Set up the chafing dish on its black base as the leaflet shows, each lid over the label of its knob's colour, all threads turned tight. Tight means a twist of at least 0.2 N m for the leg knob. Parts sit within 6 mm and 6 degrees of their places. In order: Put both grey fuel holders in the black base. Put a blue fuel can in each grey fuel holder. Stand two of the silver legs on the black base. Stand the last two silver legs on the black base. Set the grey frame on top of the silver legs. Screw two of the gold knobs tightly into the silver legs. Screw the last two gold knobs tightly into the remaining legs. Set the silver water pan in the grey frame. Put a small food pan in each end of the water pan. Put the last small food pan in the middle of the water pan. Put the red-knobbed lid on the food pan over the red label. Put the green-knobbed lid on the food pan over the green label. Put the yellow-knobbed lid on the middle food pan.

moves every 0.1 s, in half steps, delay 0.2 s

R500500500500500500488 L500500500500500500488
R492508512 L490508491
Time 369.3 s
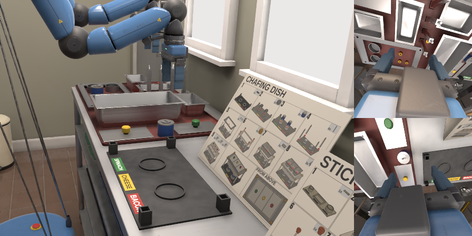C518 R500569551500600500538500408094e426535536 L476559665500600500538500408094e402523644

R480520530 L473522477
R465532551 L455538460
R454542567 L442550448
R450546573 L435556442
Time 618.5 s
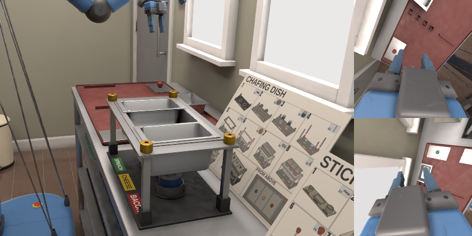C518 R513503610555583487432535435052e431514597 L481541693512597479426495433049e400511688

hold
hold
hold
hold
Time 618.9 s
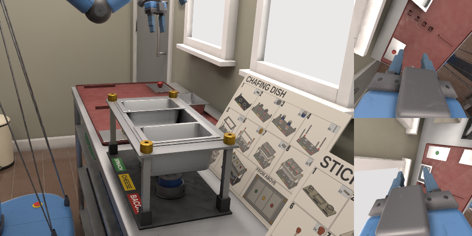C518 R514503608555583487432535435052e432514597 L481541691512597480426496433049e400511688

hold
hold
hold
R499502498 L499502498
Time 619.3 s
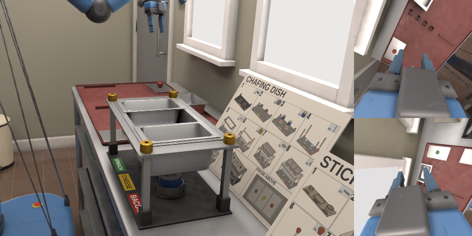C518 R514503610555583487432535435052e432514597 L481541692512597480426495433049e400511688

R498508501e500510500 L498508501e500510500
R499518503e500520500 L499518503e500520500
R499526503e501528502 L501528502e500528500
R500534500e500534500 L500534500e500536500
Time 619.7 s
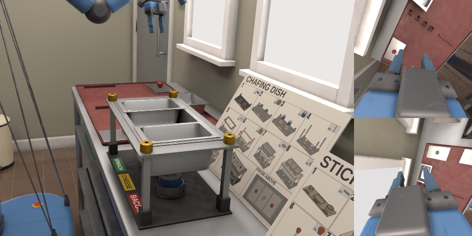C518 R513504609555583487432535435052e431516597 L481543692512597480426495433049e400514688

R502542499e499542498 L499542498e500542500
R501550497e497546499 L500550500e498544501
R499552498e495548498 L500550500e497544499
R498544501e497542499 L498544501e500542500
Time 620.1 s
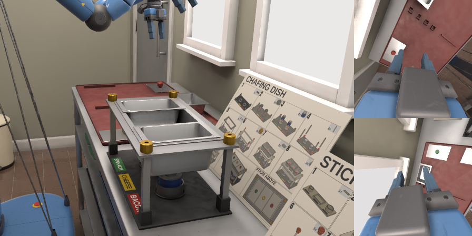C518 R514513609555583487432535435052e431525597 L481551692512597480426495433049e400522688

R498538501e500540500 L498538501e500540500
R498536501e500540500 L500538500e500540500
R500536500e503538501 L500536500e500540500
R500538500e500540500 L499538498e500540500
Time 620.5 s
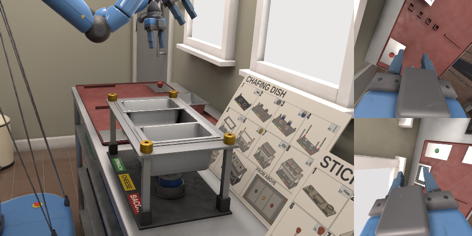C518 R514523609555583487432535435052e431534597 L481561692512597480426495433049e400532688

R500538500e500540500 L500538500e500540500
R500540500e500540500 L500540500e500540500
R498538501e500540500 L500538500e500540500
R497540499e500542500 L500540500e500542500
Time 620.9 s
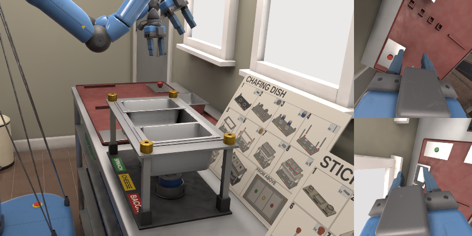C518 R514531609555583487432535435052e431541597 L481569692512597480426495433049e400538688

R499542498e500542500 L498542501e500544500
R500544500e500542500 L497542499e500542500
R500540500e500540500 L499540498e500540500
R500538500e500538500 L500538500e500538500
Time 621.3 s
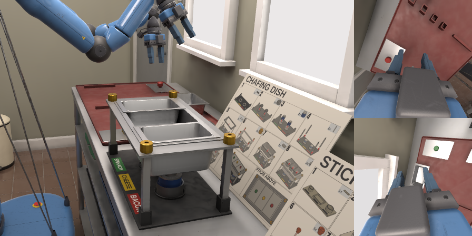C518 R514540609555583487432535435052e431550597 L481578692512597480426495433049e400548688

R500534500e502538499 L500536500e500538500
R498538501e500540500 L500538500e500540500
R498540501e500542500 L500540500e500542500
R500540500e500542500 L500540500e500542500
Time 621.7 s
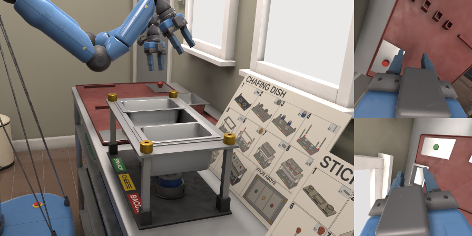C518 R514550609555583487432535435052e431561597 L481588692512597480426495433049e400559688

R500540500e500540500 L500540500e500542500
R499540498e500540500 L498540501e500540500
R499538498e500540500 L498538501e500540500
R500532500e503536501 L500532500e502538499
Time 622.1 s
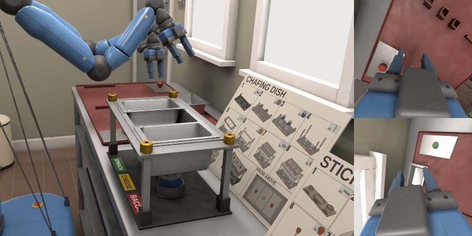C518 R514559609555583487432535435052e431570597 L481598692512597480426495433049e400568688

R498524501e505530502 L500524500e504534500
R498516501e503520503 L499516498e502522499
Le500510500
hold
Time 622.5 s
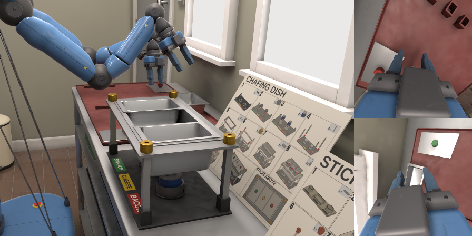C518 R514566609555583487432535435052e432577597 L481604692512597480426495433049e400575688

hold
hold
hold
R505516511500506504500 L503498523499508498500
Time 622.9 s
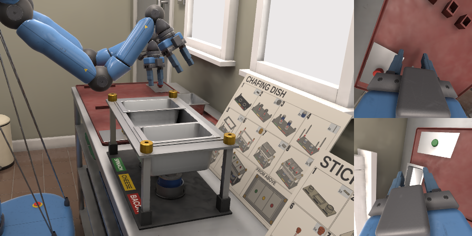C518 R513566609555583487432535435052e432577597 L481604692512597480426495433049e400575688

R507532523500512511500 L506494547498516496500
R510544535499518518500 L510490572498522496500
R511552543498522522500 L512488586498528494500
R511556547499522524500 L511486590497530493500
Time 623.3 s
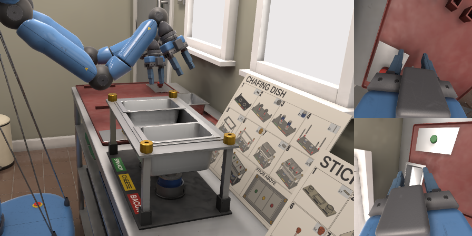C518 R515571612549586484426531440052e432576599 L482604698512597478421496439049e401573691

R513558547498522527500 L511488589498530494500
R511556547498522527500 L509492574498526494500
R510556546499522524500 L507502558498520494500
R510552539499520520500 L503516533
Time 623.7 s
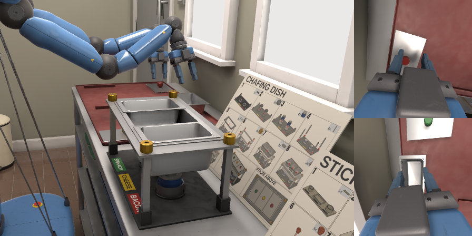C518 R518583623528593475413513453052e436567605 L485601718511596473409499459049e405562703

R507546532500516515500 L501524513502504499500
R503542518501508508500 L501516502
R500536506 L499504498
R500520500
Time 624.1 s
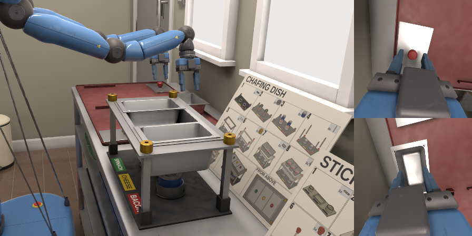C518 R519595631510595471406500466052e443552611 L485605724510595472406500466049e407556708

R500506500
R500500500
hold
R499498498501502502500 L500502500
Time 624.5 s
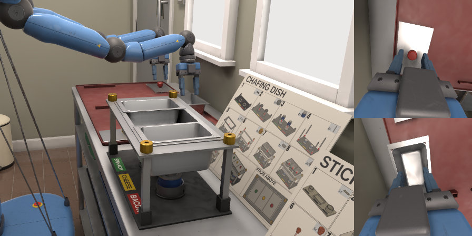C518 R519598631510595472406500466052e443551611 L485605724510596472406500466049e407556708

R499498498501510502500 L500518500
R499498498500520500500 L500532500500498500500
R497500499499528498500 L498538501
R497500499500534500500 L498534501
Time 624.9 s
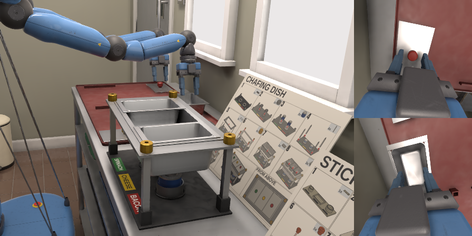C518 R519598631508596472404500471052e443550611 L485608724510596472406500465049e407556708

R497500499500532500500 L500518500
R499498498500526500500 L500504500
R496498500500522500500e516422507
R496496500500514500500e507442501
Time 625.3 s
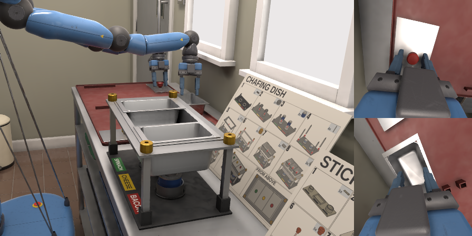C518 R519599631501595470400500496052e447537612 L485613724510596472406500465049e406557707

hold
hold
hold
hold
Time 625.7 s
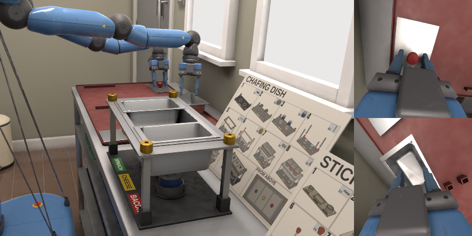C518 R518598631499595470400500503052e448530613 L485613724511596472406500465049e406557707

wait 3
R503500501500492500500e490548496 L499498498
R501500502500486500500e486574493
R500502500500478500500
R503498501500470500500
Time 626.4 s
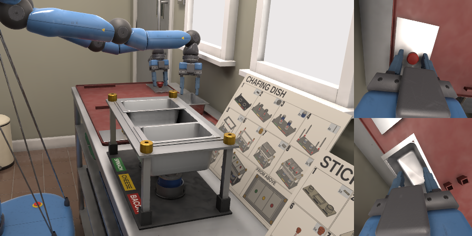C518 R519598631500596470400500499052e448534612 L485613724511596473406500465049e406557707

R501500502500466500500
R501500502500466500500
R501510502500474500500
R501524502500484500500
